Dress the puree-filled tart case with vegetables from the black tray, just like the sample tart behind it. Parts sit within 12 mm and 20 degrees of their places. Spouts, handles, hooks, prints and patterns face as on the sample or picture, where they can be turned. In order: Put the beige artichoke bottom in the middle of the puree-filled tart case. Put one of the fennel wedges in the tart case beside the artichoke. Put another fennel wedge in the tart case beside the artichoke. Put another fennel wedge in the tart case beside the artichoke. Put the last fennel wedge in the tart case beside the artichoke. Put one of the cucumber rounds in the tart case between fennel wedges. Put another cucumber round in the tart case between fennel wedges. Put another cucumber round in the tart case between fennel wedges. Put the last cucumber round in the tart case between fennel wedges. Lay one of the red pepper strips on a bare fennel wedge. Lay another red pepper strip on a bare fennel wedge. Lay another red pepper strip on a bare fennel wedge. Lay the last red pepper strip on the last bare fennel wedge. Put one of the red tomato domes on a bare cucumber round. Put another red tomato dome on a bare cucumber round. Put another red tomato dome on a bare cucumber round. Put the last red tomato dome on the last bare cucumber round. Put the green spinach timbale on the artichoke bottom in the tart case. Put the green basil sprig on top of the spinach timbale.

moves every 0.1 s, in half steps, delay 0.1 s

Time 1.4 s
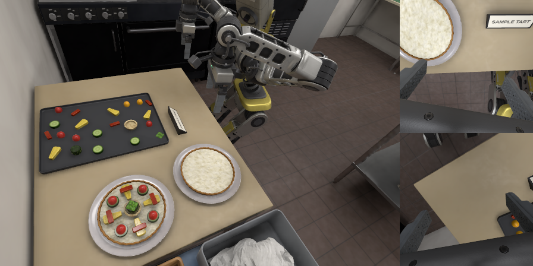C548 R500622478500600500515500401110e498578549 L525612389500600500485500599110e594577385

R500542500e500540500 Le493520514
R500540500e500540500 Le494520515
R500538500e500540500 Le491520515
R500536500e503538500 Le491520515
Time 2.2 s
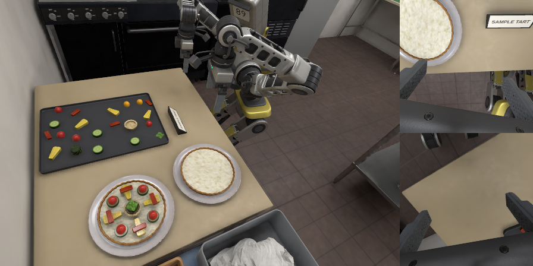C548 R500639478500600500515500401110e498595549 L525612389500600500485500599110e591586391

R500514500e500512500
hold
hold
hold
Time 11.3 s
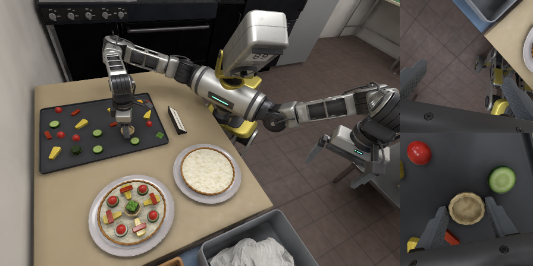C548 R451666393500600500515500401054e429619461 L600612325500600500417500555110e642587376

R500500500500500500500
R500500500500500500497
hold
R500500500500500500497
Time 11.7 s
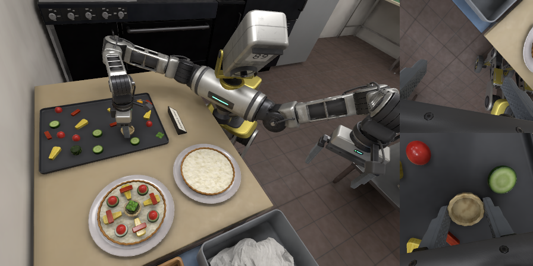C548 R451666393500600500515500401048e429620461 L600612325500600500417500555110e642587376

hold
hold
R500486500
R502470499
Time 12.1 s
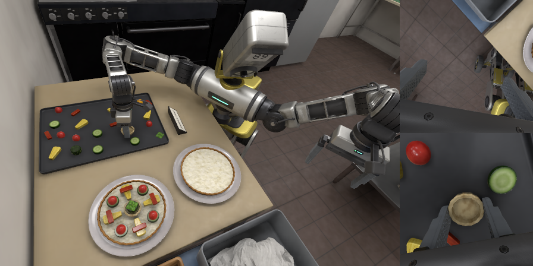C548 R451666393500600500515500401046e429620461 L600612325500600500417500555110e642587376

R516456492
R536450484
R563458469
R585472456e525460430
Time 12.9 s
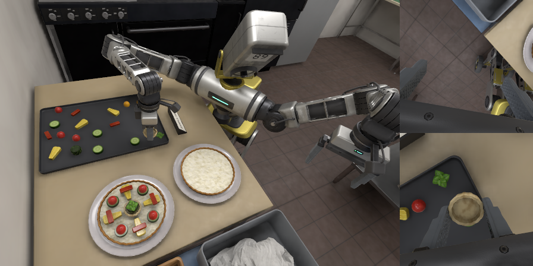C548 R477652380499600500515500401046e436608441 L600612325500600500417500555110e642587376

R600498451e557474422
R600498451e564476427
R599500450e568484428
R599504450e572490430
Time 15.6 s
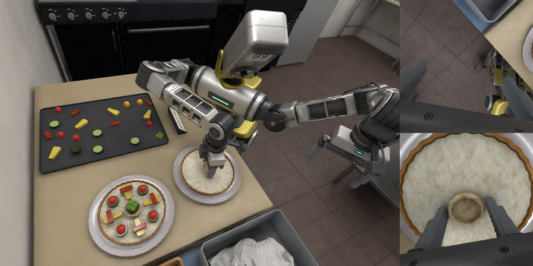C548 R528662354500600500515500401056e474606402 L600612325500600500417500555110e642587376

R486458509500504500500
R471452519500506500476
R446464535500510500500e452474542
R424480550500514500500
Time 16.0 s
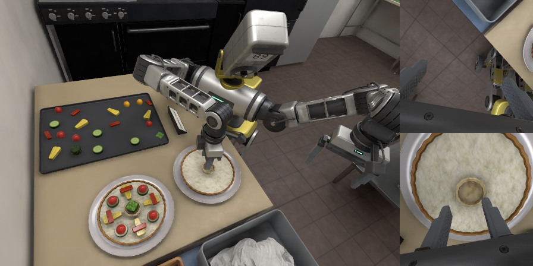C548 R523653357500600499512500401033e471603405 L600612325500600500417500555110e642587376

R412490557500514500500
R411494558500514500500
R412496557500514500500
R412498557503514500500
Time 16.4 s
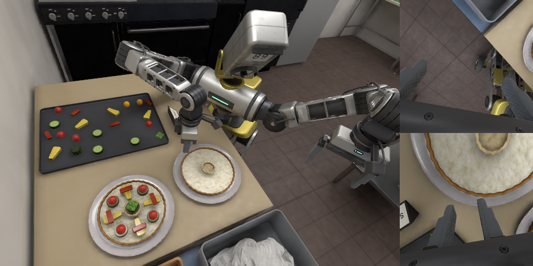C548 R505651369500600499501499400032e455600418 L600612325500600500417500555110e642587376

R412500557503514500500e441508580
R412500557501514502500e445510584
R412500557500514500500e451518585
R412504557501516502500e456524585
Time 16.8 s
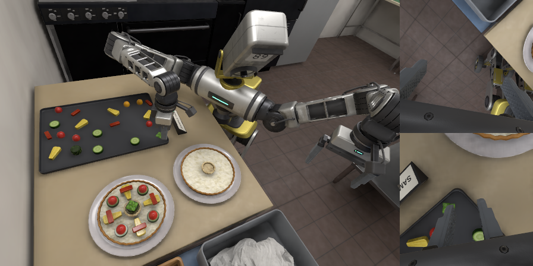C548 R486651382500600499491499400032e441603436 L600612325500600500417500555110e642587376

R412504557501516502500e462528586
R412504557501514502500e468530586
R412506557502514499500e475534586
R412508557502514499500e482536585
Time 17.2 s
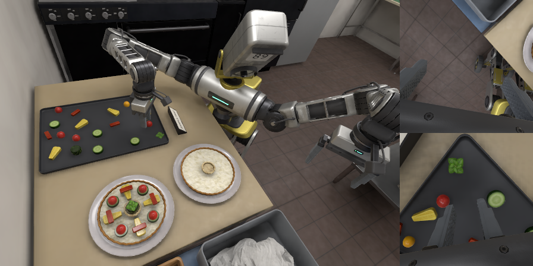C548 R466652395500600499479499402032e433609455 L600612325500600500417500555110e642587376

R412510557501514502500
R412512557501514502500
R414514556501514502500
R418516552501514502500
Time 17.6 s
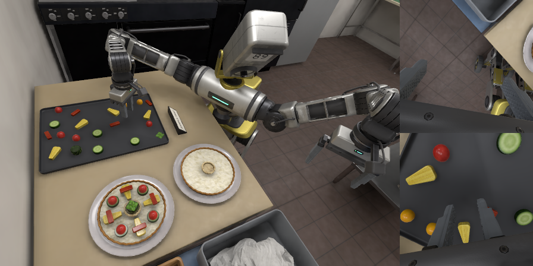C548 R447654407501600500469500405032e430618473 L600612325500600500417500555110e642587376

R430518545500514500500
R444518536500514500500
R461516525501512502500
R476512515501508502500
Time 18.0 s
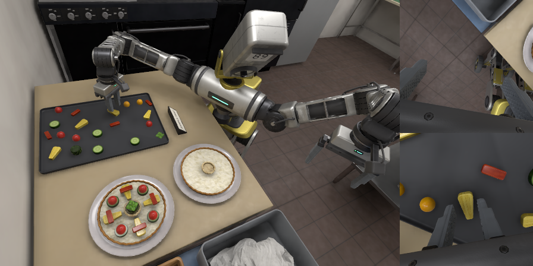C548 R433658417501600500459500409032e431625485 L600612325500600500417500555110e642587376

R489508506
hold
hold
hold
R502514499
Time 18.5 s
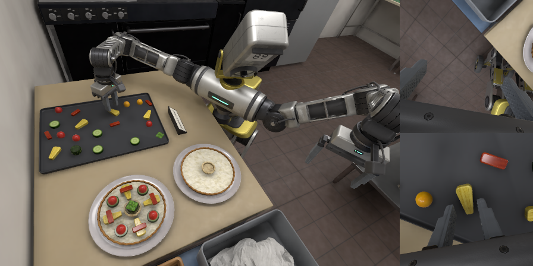C548 R431660418500600500457500410032e431627486 L600612325500600500417500555110e642587376

R502528499
R502530499
R500524500500500500497
R500514500498500501496
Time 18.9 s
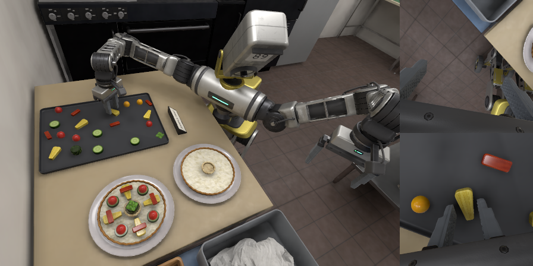C548 R431664418500600500457500410032e431628487 L600612325500600500417500555110e642587376

R500508500
R500502500500500500497
hold
R500500500500500500497
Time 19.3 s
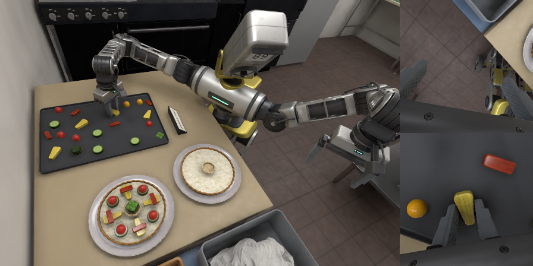C548 R431666418500600500457500410025e431629488 L600612325500600500417500555110e642587376

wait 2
R500500500500500500497
hold
R500500500500500500496
R500500500500500500509
R500498500
R500486500
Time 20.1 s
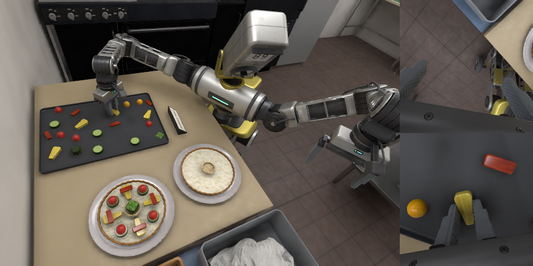C548 R431666418500600500457500410021e431629488 L600612325500600500417500555110e642587376

R503472497
R514460491500504500500e499476483
R527454480500508500500
R553460461500510500500
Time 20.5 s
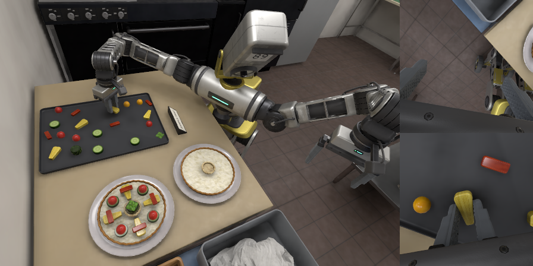C548 R432661417500600500456500410021e431627486 L600612325500600500417500555110e642587376

R575474446500514500500
R584484438500514500500
R586488437500514500500e504452427
R584490436499516498500
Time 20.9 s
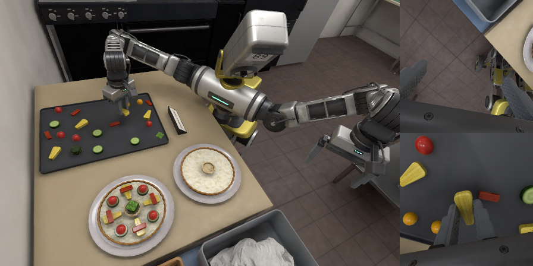C548 R447654406499600500448500415021e430618474 L600612325500600500417500555110e642587376

R583492437499516498500
R584494438499514498500
R586494437500514500500
R586494437500516500500e535460414
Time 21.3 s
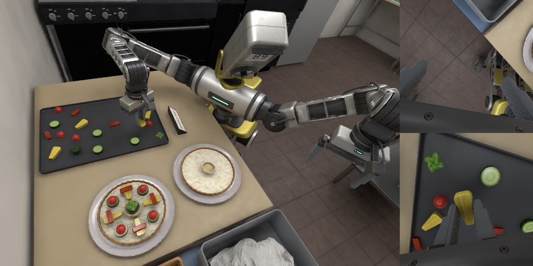C548 R465653392499600500438500421021e433609456 L600612325500600500417500555110e642587376

R586496437499516498500e543464417
R584498438499514498500e547470419
R583498437499514498500
R584498436499514498500
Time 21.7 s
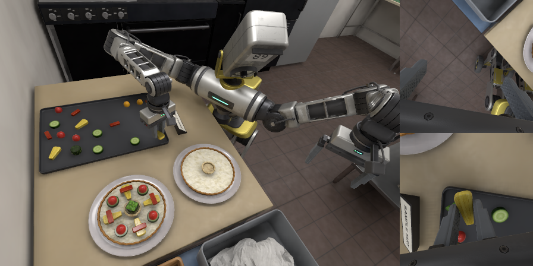C548 R484652379499600501430500429021e442601437 L600612325500600500417500555110e642587376

R586500437498516501500
R586502437498516501500
R584504438499514498500
R583506437499514498500e578498438
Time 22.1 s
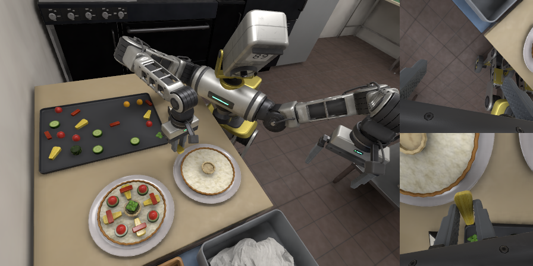C548 R502652365499600500422499438021e456598419 L600612325500600500417500555110e642587376

R583506437500514500500e587500441
R582508440498514501500
R579512442497516500500
R567514450499516498500
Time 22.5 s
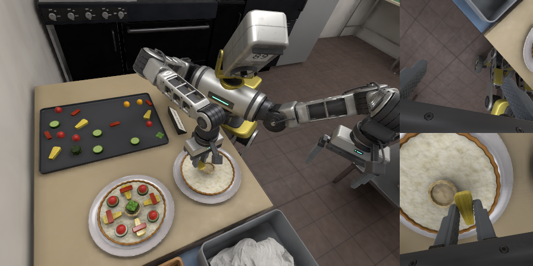C548 R521653351499600501416500446021e474599406 L600612325500600500417500555110e642587376

R554516458499514498500
R535514471500510500500
R522512482500508500500
R509506492
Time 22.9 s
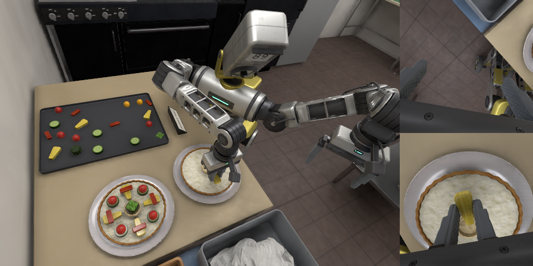C548 R533656342500600501410500455021e489603398 L600612325500600500417500555110e642587376

R503502497
hold
hold
R498512501
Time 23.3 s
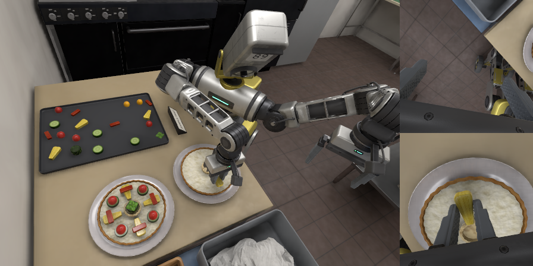C548 R534657341500600500410500457021e490604398 L600612325500600500417500555110e642587376

R500522503
R500524503
R500520500
R500512500
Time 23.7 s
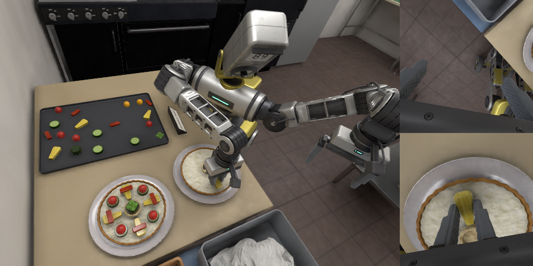C548 R534661341500600500410500457021e489605397 L600612325500600500417500555110e642587376

R500506500498500501510
R500502500498500501509
hold
hold
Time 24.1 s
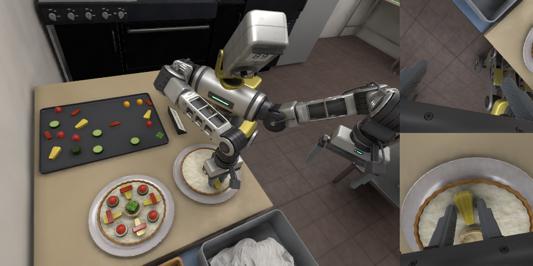C548 R534663341499600500410499457030e489606397 L600612325500600500417500555110e642587376

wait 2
R500486500
R497470503
R486456517500504500500
R470452533500508500500
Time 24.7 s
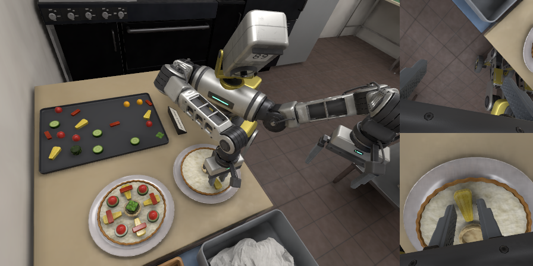C548 R534659341499600500410499457030e489605398 L600612325500600500417500555110e642587376

R451464556500514500500
R433480576500518500500e413458559
R425490585500518500500
R424494586500518500500
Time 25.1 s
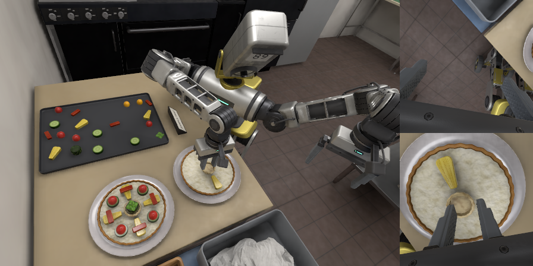C548 R524652353499600499406499466030e476596407 L600612325500600500417500555110e642587376

R425498585502518499500
R425500585503520500500
R424504586503520500500
R424504586500518500500e433500592
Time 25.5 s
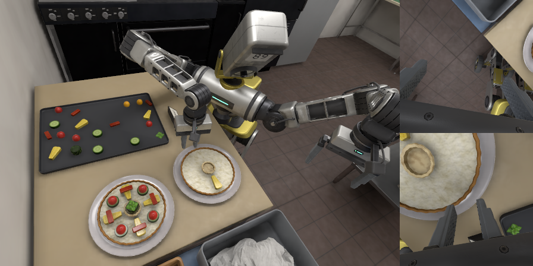C548 R508651371499600499402499479030e458593423 L600612325500600500417500555110e642587376

R424506586500518500500e439504599
R424506586503518500500
R425510585503518500500
R424512584501520502500
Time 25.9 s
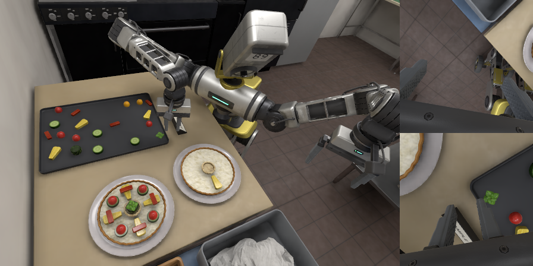C548 R491652390500600499400500493030e444594445 L600612325500600500417500555110e642587376

R424514584501520502500
R427518581502518499500
R436522571502518499500e480554595
R449522558501518502500
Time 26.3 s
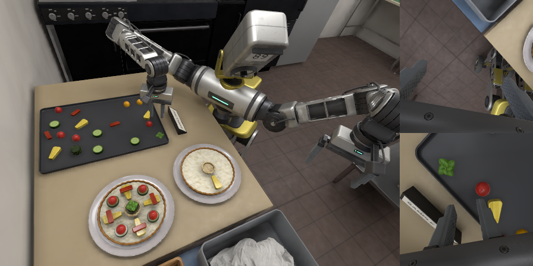C548 R476655408500600499400500507030e434605468 L600612325500600500417500555110e642587376

R465518539501514502500
R478516523503510500500
R488510510501506502500
hold
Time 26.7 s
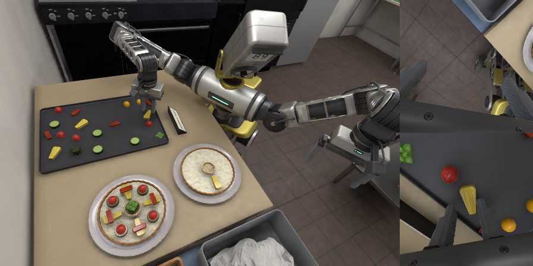C548 R467659418500600499402500518030e433613480 L600612325500600500417500555110e642587376

hold
hold
R500514500502500499500
R498528501
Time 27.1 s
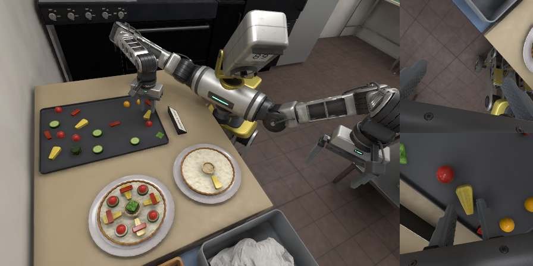C548 R467660418499600500402499519030e433614481 L600612325500600500417500555110e642587376

R498530501
R501524502500498500497
R500516500500500500496
R500508500500500500500
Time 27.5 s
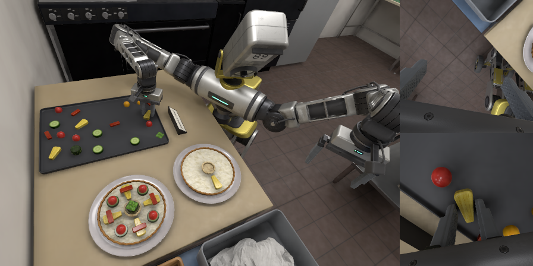C548 R467666418500600500402500518026e432616481 L600612325500600500417500555110e642587376

R500502500500500500497
hold
R500500500500500500497
hold
R500498500
R500486500
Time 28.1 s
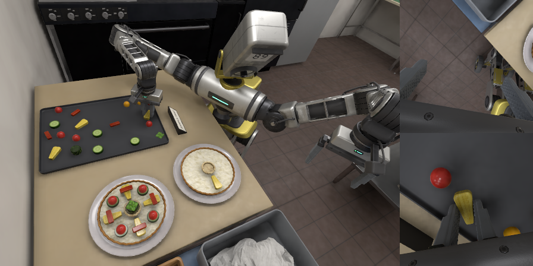C548 R467666418500600500402500519021e432617481 L600612325500600500417500555110e642587376

R502470499
R510456487500506500500
R521448469500514500500e512448464
R539458444502522499500e518430433
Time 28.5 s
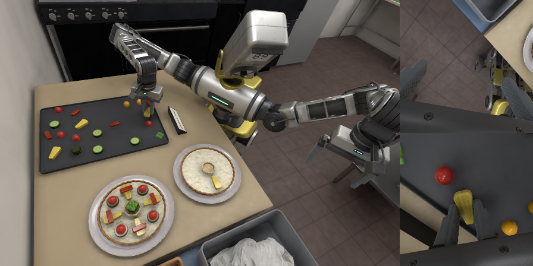C548 R468660417500600500402500520021e432614479 L600612326500600500417500555110e642587376

R554472421500528500500
R561482411500532500500
R563486409500532500500
R564490411499530498500e549452402
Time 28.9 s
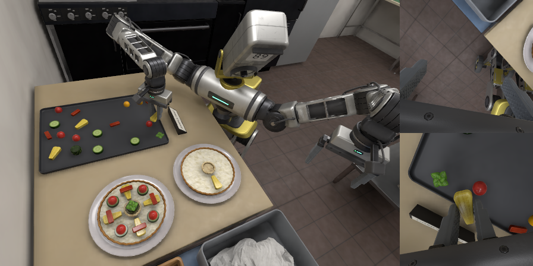C548 R478653402500600501408500539021e437599461 L600612325500600500417500555110e642587376

R563494409499530498500
R563496409500532500500
R563498409498532501500
R563500409497532500500
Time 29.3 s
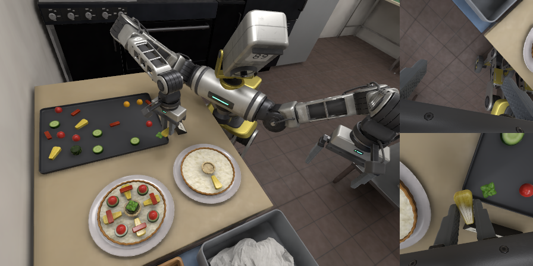C548 R492652382500600502420499559021e449590439 L600612325500600500417500555110e642587376

R563504409499532498500
R561508411499530498500
R559512415498530501500
R550516425498532501500
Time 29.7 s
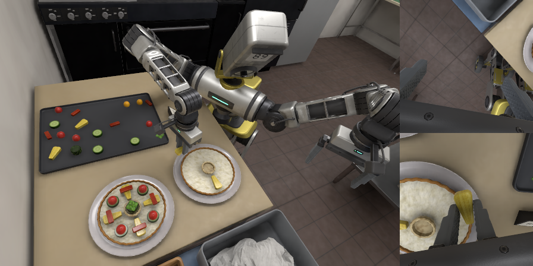C548 R506652363501600501436499576021e464589421 L600612325500600500417500555110e642587376

R540520441499530498500
R525518458499524498500
R515514474498518501500
R507508489498510501500
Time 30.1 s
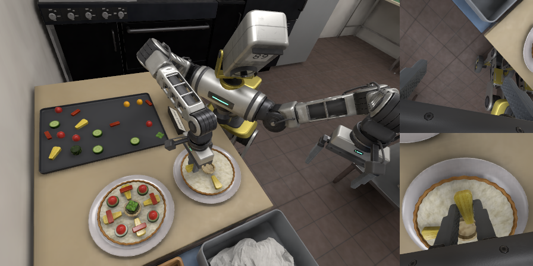C548 R515656349501600501453499588021e476593410 L600612325500600500417500555110e642587376

hold
R497500500
hold
hold
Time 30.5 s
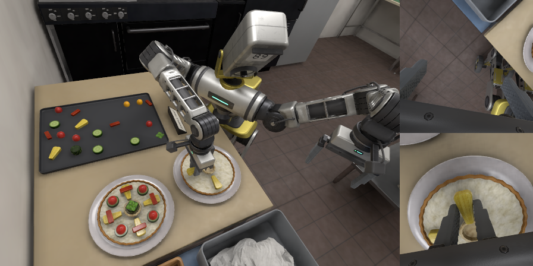C548 R515657348500600500457500590021e477593408 L600612325500600500417500555110e642587376

R500500500
R500506500e504496502
R500518500
R502524499
R500522500
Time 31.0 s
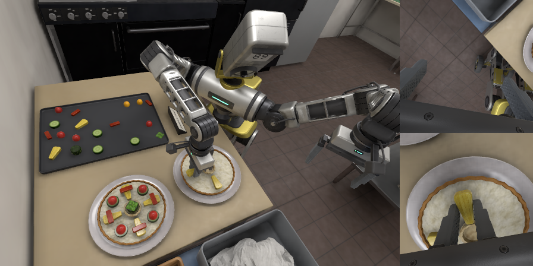C548 R515659348500600500457500590021e478593408 L600612325500600500417500555110e642587376

R500516500
R500510500
R500504500500500500509
hold
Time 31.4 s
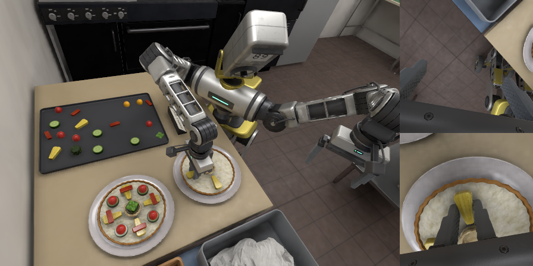C548 R515663348500600500457500590021e477595408 L600612325500600500417500555110e642587376

R500500500
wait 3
R500486500
R498472501
R484458506500496500500
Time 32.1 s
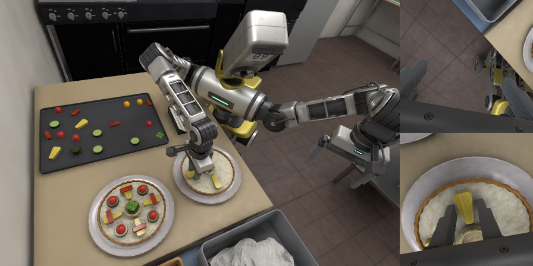C548 R515662348500600500457500590030e477594408 L600612325500600500417500555110e642587376

R466454515500492500500
R438464528499490498500
R414480537500486500500
R402490542500484500500
